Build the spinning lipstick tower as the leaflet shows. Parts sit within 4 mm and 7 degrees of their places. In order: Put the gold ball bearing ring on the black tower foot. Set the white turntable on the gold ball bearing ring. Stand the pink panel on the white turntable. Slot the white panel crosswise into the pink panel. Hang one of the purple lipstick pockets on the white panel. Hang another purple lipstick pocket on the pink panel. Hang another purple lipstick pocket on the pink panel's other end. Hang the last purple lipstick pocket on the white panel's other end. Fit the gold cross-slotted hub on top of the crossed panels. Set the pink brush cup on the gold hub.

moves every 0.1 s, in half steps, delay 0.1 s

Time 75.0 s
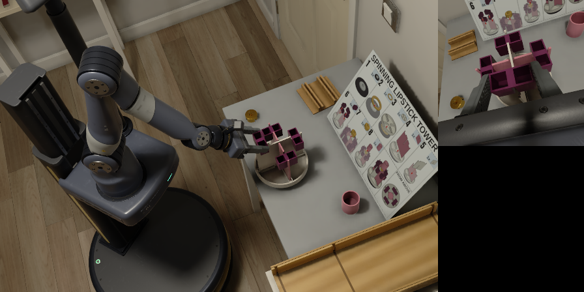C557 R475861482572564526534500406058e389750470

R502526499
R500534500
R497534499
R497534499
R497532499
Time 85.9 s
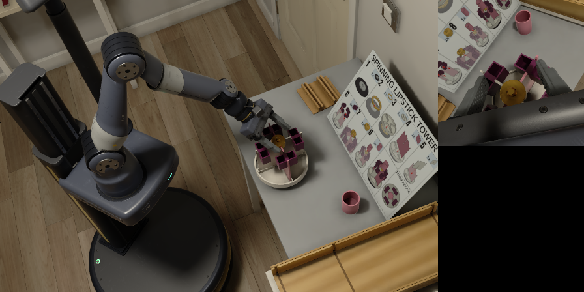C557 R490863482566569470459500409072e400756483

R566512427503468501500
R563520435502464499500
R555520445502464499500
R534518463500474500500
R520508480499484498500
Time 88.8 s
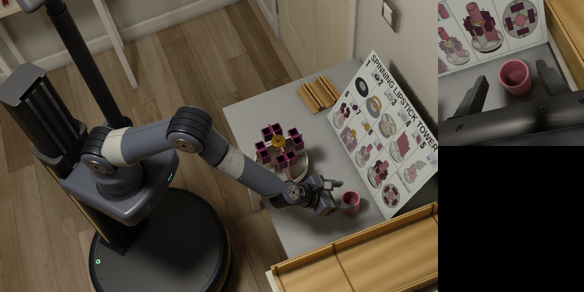C557 R533891446575562523529500404072e435789449

R518542505
R515540504
R512534503
R507520501
R503506501
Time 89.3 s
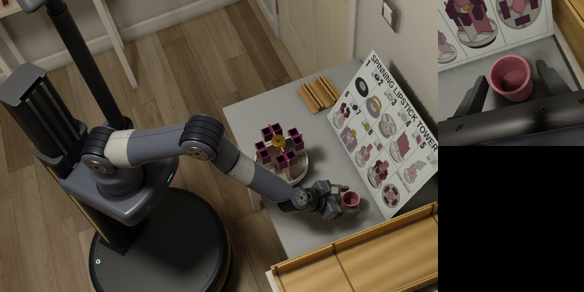C557 R537902448575562523530500404072e441799449

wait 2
R497498499
hold
R497498499500500500460
R497498499500500500460
R497498499500500500460
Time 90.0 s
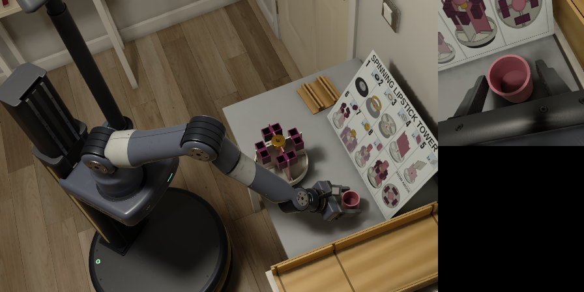C557 R538903448575562523530500404067e442800449

R498498501500500500460
R498498501500500500490
R498498501500500500490
R497494499499500498490
R496474500
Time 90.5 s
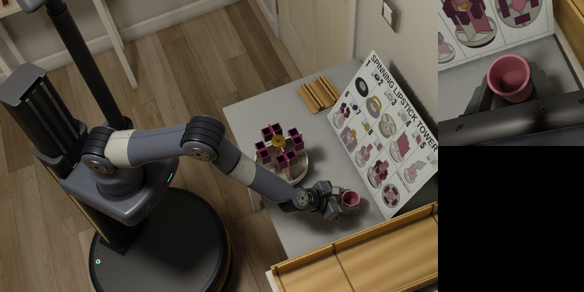C557 R538903448575562523529500404051e442800449

R495450502500500500500
R488426507500498500500
R480412515500494500500
R467406525500492500500
R457412532500490500500
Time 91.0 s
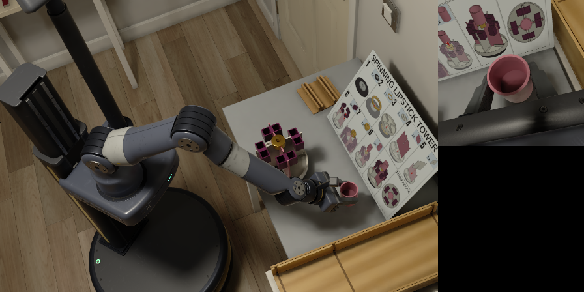C557 R536888450575562524531499405051e436789451

R448416540500486500500
R443424545501486502500
R437430550501486502500
R431438552500484500500
R426446556502484499500
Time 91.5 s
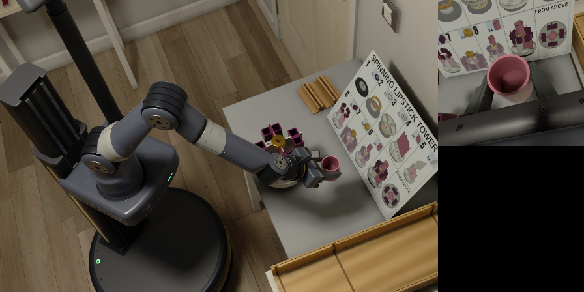C557 R522867461571563532541500409051e421770457

R424450560502484499500
R422458561500486500500
R421464559500488500500
R419474560500490500500
R423486558500490500500
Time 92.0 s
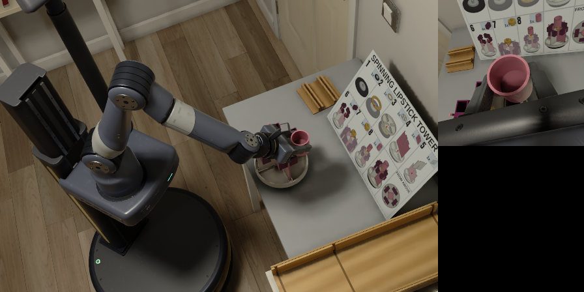C557 R502854477567562541553500415051e404757463

R438502547
R457514532
R478516514
R491508504
hold
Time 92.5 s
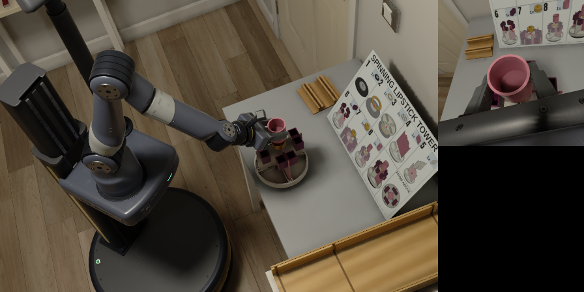C557 R488855487565562544557499418051e396753468

hold
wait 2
R499500498
hold
hold
R499498498
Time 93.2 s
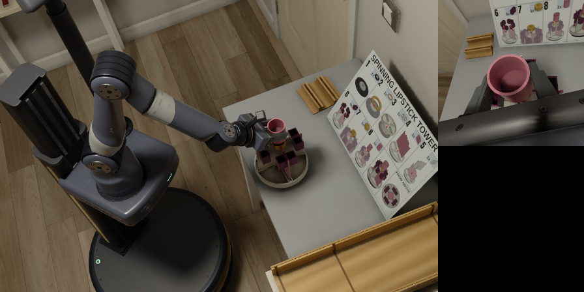C557 R488856487565562544557500418051e396753468

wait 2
R499510498502500499500
R497520497503500501500
R497522497
R497516499
R500510500
